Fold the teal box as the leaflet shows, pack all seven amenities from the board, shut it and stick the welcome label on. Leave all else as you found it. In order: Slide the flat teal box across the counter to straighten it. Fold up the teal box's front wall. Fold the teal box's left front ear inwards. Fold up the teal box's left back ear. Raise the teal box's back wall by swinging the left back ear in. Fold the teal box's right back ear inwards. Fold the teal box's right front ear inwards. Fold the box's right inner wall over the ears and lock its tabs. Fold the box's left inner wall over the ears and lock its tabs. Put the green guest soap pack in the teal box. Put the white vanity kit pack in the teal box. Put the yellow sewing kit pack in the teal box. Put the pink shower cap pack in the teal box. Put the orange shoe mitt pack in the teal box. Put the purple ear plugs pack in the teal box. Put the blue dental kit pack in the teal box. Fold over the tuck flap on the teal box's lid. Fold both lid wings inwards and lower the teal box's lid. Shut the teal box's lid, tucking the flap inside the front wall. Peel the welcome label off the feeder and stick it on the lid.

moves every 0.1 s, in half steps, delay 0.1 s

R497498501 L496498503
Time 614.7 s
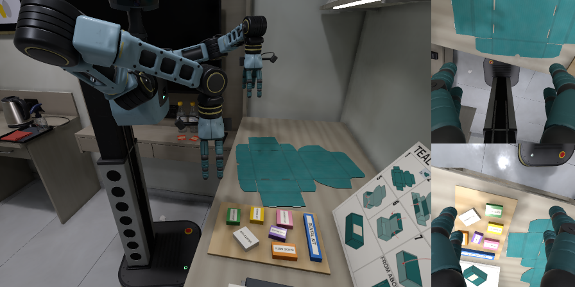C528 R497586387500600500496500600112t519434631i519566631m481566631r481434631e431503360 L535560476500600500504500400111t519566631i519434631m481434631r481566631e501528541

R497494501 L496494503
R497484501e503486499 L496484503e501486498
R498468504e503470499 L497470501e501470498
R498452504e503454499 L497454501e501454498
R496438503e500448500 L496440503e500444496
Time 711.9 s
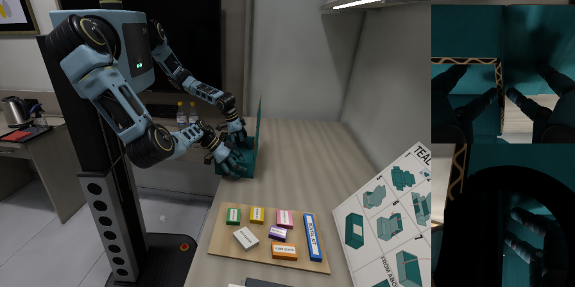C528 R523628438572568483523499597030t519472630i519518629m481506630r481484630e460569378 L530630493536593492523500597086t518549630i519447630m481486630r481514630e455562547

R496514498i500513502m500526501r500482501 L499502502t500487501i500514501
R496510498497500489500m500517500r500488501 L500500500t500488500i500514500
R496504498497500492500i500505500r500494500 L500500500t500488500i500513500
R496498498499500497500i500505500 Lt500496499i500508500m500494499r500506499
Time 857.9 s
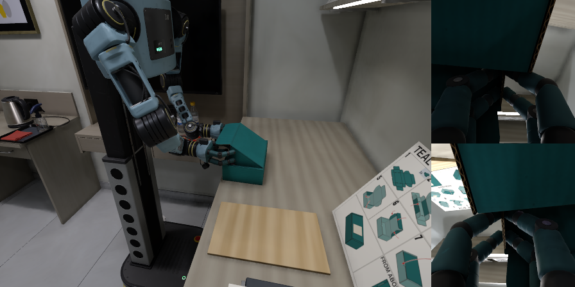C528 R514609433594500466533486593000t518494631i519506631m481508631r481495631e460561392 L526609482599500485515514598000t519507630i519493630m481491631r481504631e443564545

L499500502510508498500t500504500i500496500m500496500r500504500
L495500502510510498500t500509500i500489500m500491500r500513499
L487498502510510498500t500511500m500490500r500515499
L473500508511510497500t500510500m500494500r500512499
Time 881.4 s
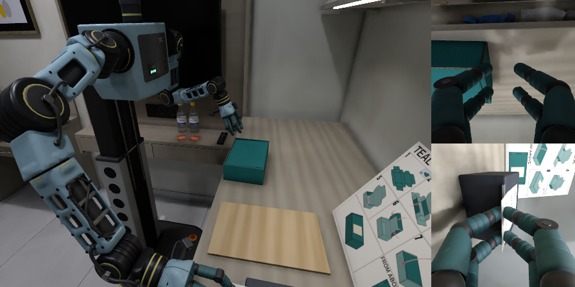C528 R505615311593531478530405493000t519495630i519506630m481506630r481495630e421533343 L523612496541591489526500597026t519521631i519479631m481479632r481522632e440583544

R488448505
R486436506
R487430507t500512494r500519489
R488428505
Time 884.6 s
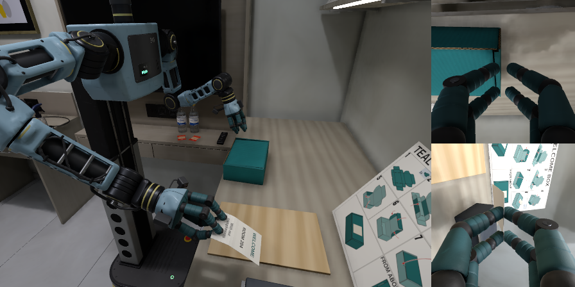C528 R501596342592531477530405492000t519496630i519506630m481506630r481495630e401520342 L528607488536593490526500596006t519511631i519489631m481489632r481510632e448586534

R524494639 L550476474500500504500t500494500i500506500m500506500
R524496639 L550476474500500504500t500497499i500504498m500505498r500495498
R525496637500500500500 L547478475500500504500t500492496i500512494m500513494r500487493
R525498637m500478487r500518490e587562510 L543480478500500504500t500492496m500513494r500487494e552486462
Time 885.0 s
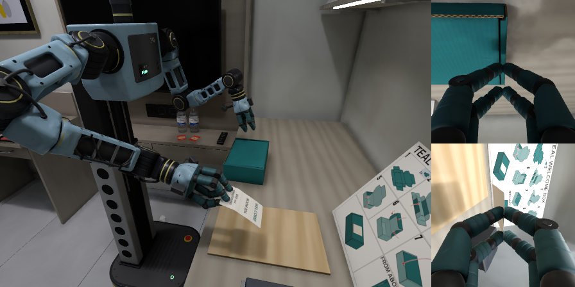C528 R506595365592531477530405492000t519496630i519506630m481506630r481495630e409527341 L536603483533594491527500596000t519506631i519493631m481493632r481506632e460584528

R523498636500502500500e597564517 L539482482500500504500t500496499i500506498m500507497r500494497
R523498634 L533484484t500497499
R523500634 L524486488501500503500i500505498m500506497
R524502632 L519490490r500494497
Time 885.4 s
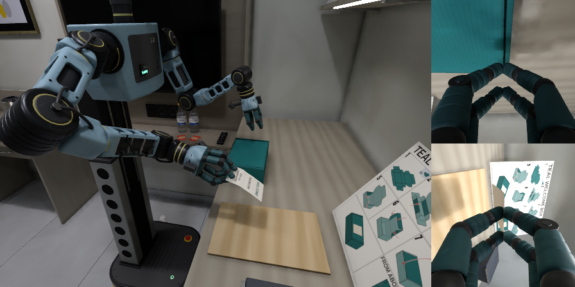C528 R510595387592531476530405492000t519496630i519506630m481506630r481495630e424538343 L543600479530595491527500596000t519506631i519493631m481494631r481506632e468582522

R522504631 L512492495
R521506628500500500500e592572575 L508494497t500497498r500495497
R521506628e586568586 Lm500505498
R522506627 Lt500498499
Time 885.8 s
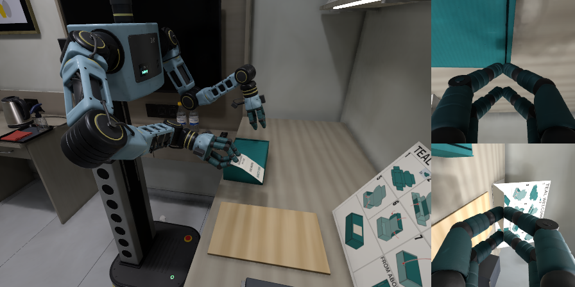C528 R515596409592531475530405492000t519496630i519506630m481506630r481495630e440551353 L546599478530595492527500596000t519506631i519493631m481494631r481506631e471580520

R521506628500500500500e551574601 Li500505498
R522506627500502500500e528580607
R520506626e510582614 Li500504498r500495498
R520508626e503572619
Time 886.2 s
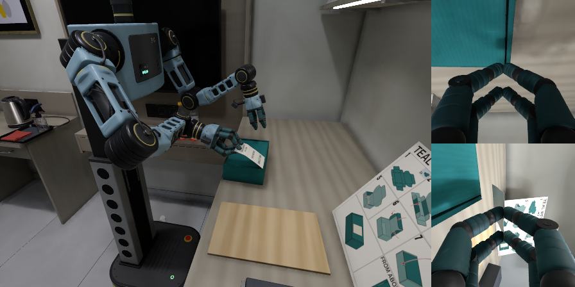C528 R519597430592531474530405492000t519496630i519506630m481506630r481495630e451563370 L546599478530595491527500596000t519506631i519494631m481494631r481506631e472580520

R520508626e497562623
R520508617e502544616 Lm500504498
R514504582
R505502543 Lr500496498
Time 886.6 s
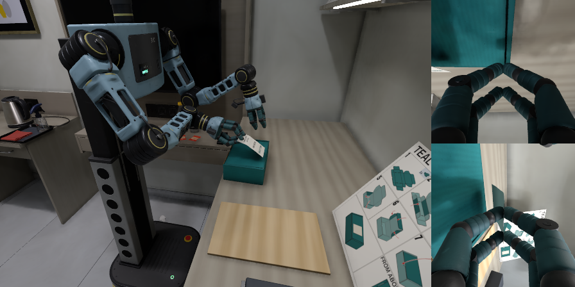C528 R523599451591531473530405492000t519496630i519506630m481506630r481495630e451574391 L546599478530595491527500596000t519506631i519493631m481493631r481506631e472580520

hold
hold
Rt499511495i500477486m500478486 Lm500504498
Lt500498499
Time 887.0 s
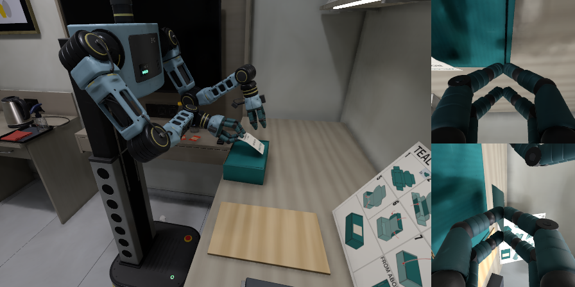C528 R524599454591531474530405492000t519495630i519506630m481506630r481495630e452575396 L546599478530595491527500596000t519506631i519493631m481493631r481506631e472580520

hold
hold
R499500497
hold
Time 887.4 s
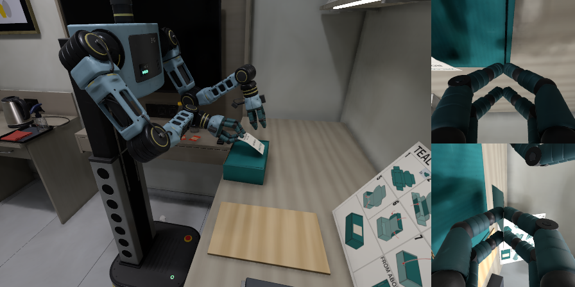C528 R524599454592531474530405492000t519495630i519506630m481506630r481495630e452575396 L546599478530595491527500596000t519506631i519494631m481493631r481506631e472580520

R497500496
hold
Li500503498
Lm500503498
hold
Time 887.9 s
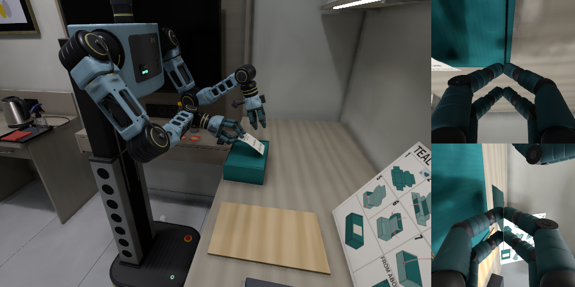C528 R524599454592531474530405492000t519495630i519506630m481506630r481495630e452575395 L546599478530595491527500596000t519506631i519493630m481493631r481506631e472580520

R498506499
R498522499 Lr500497498
R497534501 L498500495501500503500
R496538500501502503500 L498502487502500505500
R495534502502502505500 L497504471503502508500
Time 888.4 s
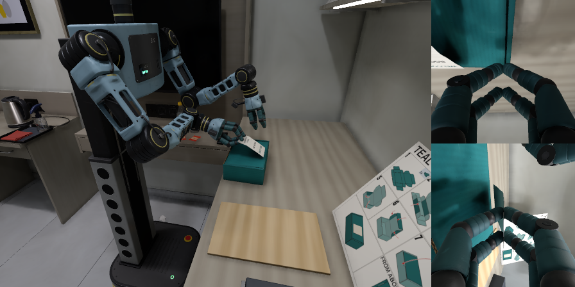C528 R524603454592531474530405492000t519495630i519506630m481506630r481495630e451576396 L546599478529595492527500596000t519506631i519493630m481493630r481506630e472580520

R493526501503500508500 L495506450504502513500
R490522502503500511500 L494512434506500519500
R491518500503500511500 L493514427505500521500
R491518500502500513500 L491518423505500521500
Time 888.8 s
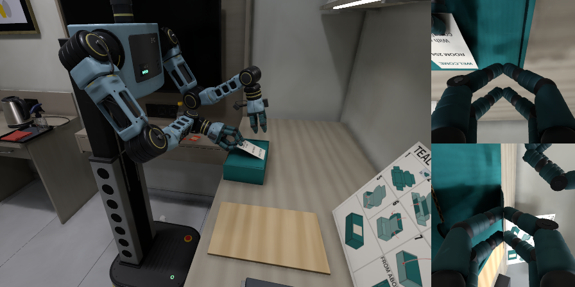C528 R523608454590536474534407490000t519495630i519506630m481506630r481495630e450577397 L545601469521598494527500596000t519506631i519493630m481493630r481506630e475578514

R490516502502500513500 L488520424505500521500
R492514503504500513500 L486524427504500518500
R492510503505500512500 L485528434503500515500
R495508502e488506501 L488534446503500511500
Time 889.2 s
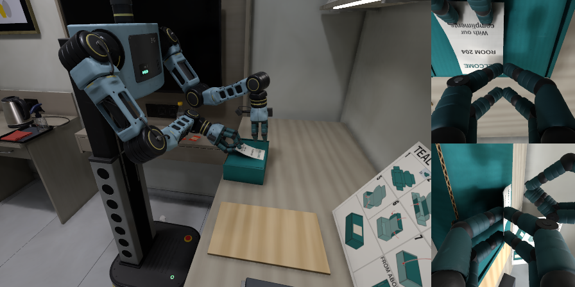C528 R521611454587543475541410488000t519495630i519506630m481506630r481495630e449577397 L543605457509600498527500596000t519506631i519493630m481493630r481506630e480573504

R495504502502498505500e485508503 L489542460501500507500
R497502501e485508503 L492544473
L494540486
L495534493
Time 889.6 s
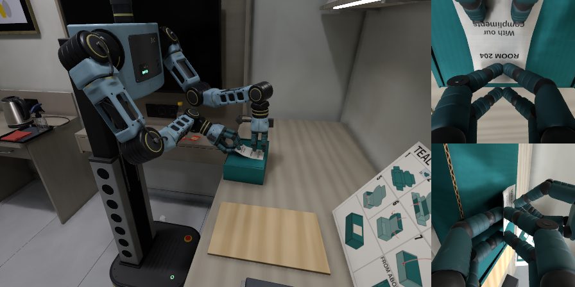C528 R521612455586546476544411487000t519495630i519506630m481506630r481495630e447579397 L542612450504600499527500596000t519506631i519493630m481493630r481506630e481570499

L496530498
L496528500t500496498i500508497m500508497r500492497
Lt500490495i500516492m500517491r500483491
Lt500485493i500523488m500523487r500477487
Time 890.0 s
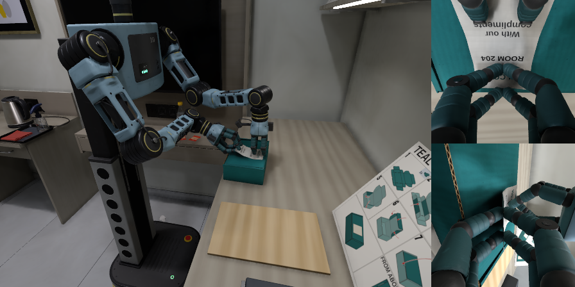C528 R521612455586546476544411488000t518495630i519506630m481506630r481495630e446579397 L541614449505600498527500596000t519506630i519494630m481494630r481506630e481569498

Lm500523487r500477487
Rt500512494r500517490
Lm500523487r500477487
Rt500499500i500497498m500498498r500501500 Li500522488
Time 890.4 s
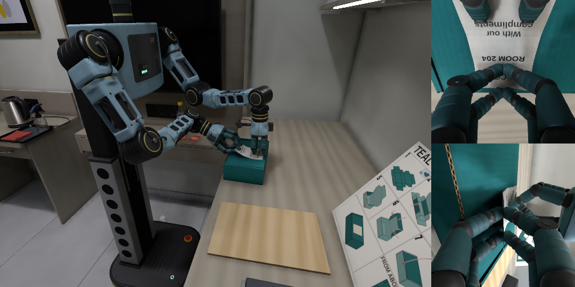C528 R521612455586546476544411488000t519495630i519506630m481506630r481495630e446579397 L541615449504600498527500596000t518505629i519495629m481495630r481505630e481569498

Rt499500500i500504499m500504499r500501500 Lt500485493
Rt500501500 Lr500476487
Ri500504499m500504499r500501499 Li500523488m500524487
Ri500505500m500505500
